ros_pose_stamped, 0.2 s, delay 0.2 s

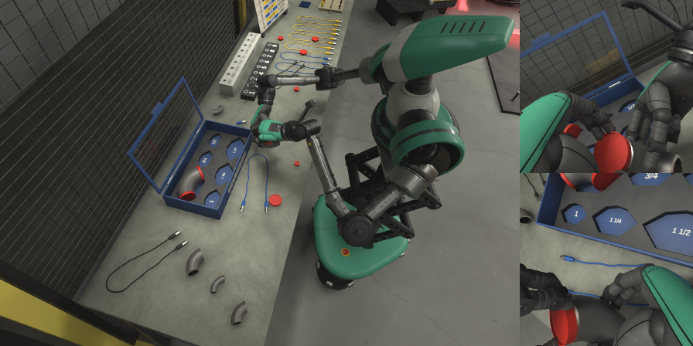R 510 22 140, -48 82 -33, 71 15 -68, 40, tips 15 20 124, 23 74 125, 5 75 125, -10 43 56, -22 42 51. L 515 50 187, 15 -32 -93, -93 28 -25, 41, tips 15 -17 124, 24 -74 126, 6 -74 125, -10 -43 56, -22 -42 51. Base. Camera 511 830 1020, 2 -60 -80, -100 -4 0
right_pose: {position: {x: 0.5101, y: 0.0217, z: 0.1405}, orientation: {x: -0.650, y: -0.490, z: -0.067, w: 0.577}}
right_gripper: {position: 0.0399}
right_thumb: {thumb_x: 0.0150, thumb_y: 0.0196, thumb_z: 0.1243}
right_index: {index_x: 0.0227, index_y: 0.0743, index_z: 0.1254}
right_middle: {middle_x: 0.0053, middle_y: 0.0746, middle_z: 0.1250}
right_ring: {ring_x: -0.0099, ring_y: 0.0432, ring_z: 0.0559}
right_little: {little_x: -0.0219, little_y: 0.0421, little_z: 0.0505}
left_pose: {position: {x: 0.5153, y: 0.0502, z: 0.1874}, orientation: {x: 0.575, y: -0.798, z: 0.178, w: 0.033}}
left_gripper: {position: 0.0415}
left_thumb: {thumb_x: 0.0155, thumb_y: -0.0175, thumb_z: 0.1242}
left_index: {index_x: 0.0235, index_y: -0.0736, index_z: 0.1256}
left_middle: {middle_x: 0.0063, middle_y: -0.0743, middle_z: 0.1253}
left_ring: {ring_x: -0.0100, ring_y: -0.0431, ring_z: 0.0558}
left_little: {little_x: -0.0220, little_y: -0.0416, little_z: 0.0508}
base: {forward: 0.0000, left: 0.0000, turn_left: 0.000}

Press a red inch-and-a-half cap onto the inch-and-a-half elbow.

right_pose: {position: {x: 0.5098, y: 0.0218, z: 0.1418}, orientation: {x: -0.649, y: -0.490, z: -0.068, w: 0.577}}
right_gripper: {position: 0.0250}
right_thumb: {thumb_x: 0.0199, thumb_y: 0.0577, thumb_z: 0.1111}
right_index: {index_x: 0.0211, index_y: 0.0528, index_z: 0.1197}
right_middle: {middle_x: 0.0055, middle_y: 0.0547, middle_z: 0.1175}
right_ring: {ring_x: -0.0101, ring_y: 0.0431, ring_z: 0.0558}
right_little: {little_x: -0.0216, little_y: 0.0421, little_z: 0.0505}
left_pose: {position: {x: 0.5153, y: 0.0501, z: 0.1868}, orientation: {x: 0.575, y: -0.798, z: 0.178, w: 0.032}}
left_gripper: {position: 0.0424}
left_thumb: {thumb_x: 0.0156, thumb_y: -0.0161, thumb_z: 0.1242}
left_index: {index_x: 0.0236, index_y: -0.0746, index_z: 0.1255}
left_middle: {middle_x: 0.0063, middle_y: -0.0753, middle_z: 0.1253}
left_ring: {ring_x: -0.0101, ring_y: -0.0434, ring_z: 0.0557}
left_little: {little_x: -0.0217, little_y: -0.0416, little_z: 0.0507}
base: {forward: 0.0000, left: 0.0001, turn_left: 0.000}
